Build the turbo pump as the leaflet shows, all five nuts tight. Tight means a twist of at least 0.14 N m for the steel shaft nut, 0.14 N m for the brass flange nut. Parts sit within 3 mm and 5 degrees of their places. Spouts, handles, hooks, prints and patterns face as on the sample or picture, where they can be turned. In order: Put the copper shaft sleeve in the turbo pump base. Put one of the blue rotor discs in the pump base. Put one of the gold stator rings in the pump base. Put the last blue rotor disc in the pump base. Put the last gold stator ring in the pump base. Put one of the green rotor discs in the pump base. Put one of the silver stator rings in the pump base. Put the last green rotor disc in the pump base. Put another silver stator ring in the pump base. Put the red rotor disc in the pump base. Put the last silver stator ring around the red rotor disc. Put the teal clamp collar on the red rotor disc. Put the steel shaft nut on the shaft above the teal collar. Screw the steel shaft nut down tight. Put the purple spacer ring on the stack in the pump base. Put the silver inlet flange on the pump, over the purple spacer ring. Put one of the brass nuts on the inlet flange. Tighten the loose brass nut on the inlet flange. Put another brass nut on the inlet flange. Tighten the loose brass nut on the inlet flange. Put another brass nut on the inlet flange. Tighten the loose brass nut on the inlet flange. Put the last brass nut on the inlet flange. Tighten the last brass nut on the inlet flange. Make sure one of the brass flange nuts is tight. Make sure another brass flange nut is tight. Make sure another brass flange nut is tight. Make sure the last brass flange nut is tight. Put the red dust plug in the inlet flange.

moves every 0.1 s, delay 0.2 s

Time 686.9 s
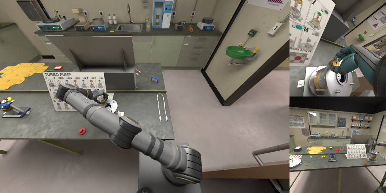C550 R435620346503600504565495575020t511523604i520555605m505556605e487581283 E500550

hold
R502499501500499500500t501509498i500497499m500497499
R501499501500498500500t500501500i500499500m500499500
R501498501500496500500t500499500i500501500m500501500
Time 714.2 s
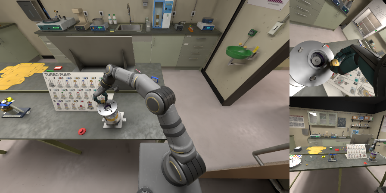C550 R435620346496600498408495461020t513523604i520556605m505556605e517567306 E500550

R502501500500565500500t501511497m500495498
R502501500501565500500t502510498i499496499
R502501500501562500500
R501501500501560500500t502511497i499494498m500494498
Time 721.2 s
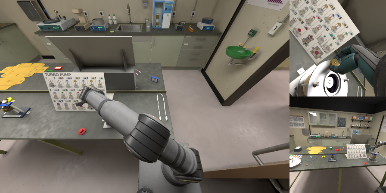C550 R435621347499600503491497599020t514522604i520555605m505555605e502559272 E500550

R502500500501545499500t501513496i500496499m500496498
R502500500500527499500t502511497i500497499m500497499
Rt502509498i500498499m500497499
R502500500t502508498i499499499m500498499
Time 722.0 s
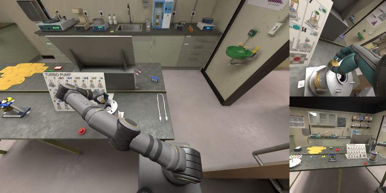C550 R435621346503600504567495574021t512522604i520555605m505556605e485583282 E500550

Rt500499500i500501499m500501500
Rt500499500m500502500
Rt500498500i500502500m500503500
Rt500498500i500503500m500503500
Rt500496500i500505501m500505500
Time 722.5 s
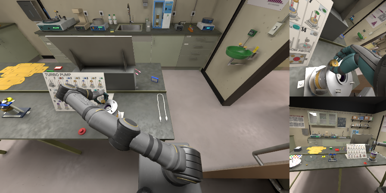C550 R435621346503600504567495574024t512520605i520556605m505557605e485583282 E500550

hold
Ri500503500
Ri500502500
hold
R502499500500499500500
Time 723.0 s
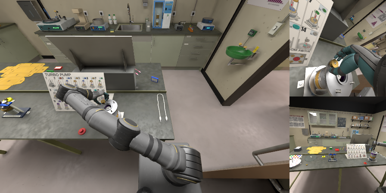C550 R435621346503600504567495574033t512516605i520562605m505562605e485583282 E500550

R502497500500497500500
R502496500500495500500
R501495501500492500500
R501497501500483500500
R501498501500473500500
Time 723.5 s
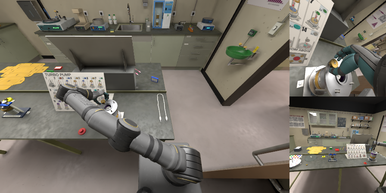C550 R435620346503600504565495576034t512516605i520562605m505562605e486581281 E500550

R502500500500461500500
R503501499500454500500e531455473
R502503499500453500500
R502504499500459500500
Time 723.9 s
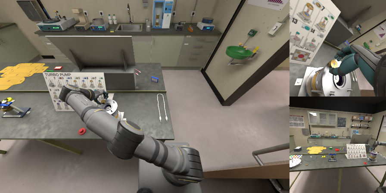C550 R435619347502600505543495590034t512516605i520562605m505562605e490571274 E500550

R501504500500473500500
R501502501500486500500
hold
Rt499500500
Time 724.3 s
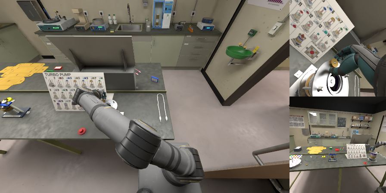C550 R436620346500600505497495600034t513516605i520562605m505562605e500560270 E500550

hold
hold
Rt498500500
hold
R502500502
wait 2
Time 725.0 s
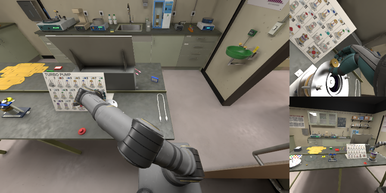C550 R436621346500600505493495600034t514516605i520562605m505562605e501559270 E500550

Rt497500500
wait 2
Rt498505500i500495500m500495500
Rt499505500
Rt499506500i500495500m500495500
Rt499501500i500495500m500495500
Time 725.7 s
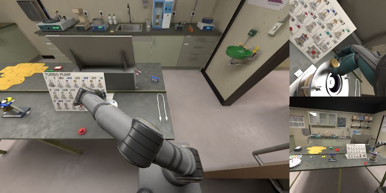C550 R436621347500600505493495600032t514517605i520561605m505561605e501559270 E500550

Rt499502500i500499500m500499500
Rt500513496i499495498m500496498
Rt501524492i499490497m499491496
Rt502531487i498486495m499488494
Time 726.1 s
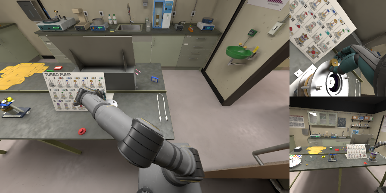C550 R436621347500600505493495600024t514519605i520556606m505555605e500559270 E500550

hold
Rt502529488i498485495m500488495
hold
hold
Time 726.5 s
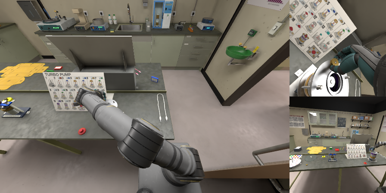C550 R436621347500600505493495600019t514523604i520556605m504554604e500559270 E500550

R502499502500504501500
R501499501500512501500
R501499501500519500500
R501499501500523500500
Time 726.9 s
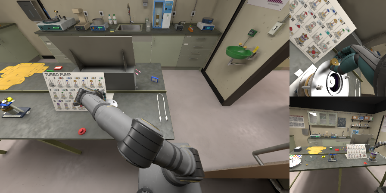C550 R436621347500600505495495600019t514523604i520555605m505553604e500559270 E500550

R501499502500524500500
R502499502500524500500t503526490i498487496m500489496
R502499502500520500500t504529488i497485495m500488495
R502499502500513500500
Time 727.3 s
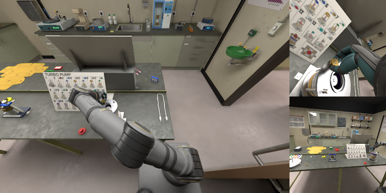C550 R436621346501600505520495598019t513523604i521555605m505554604e496564270 E500550

Ri497486495
Rt504529488
hold
hold
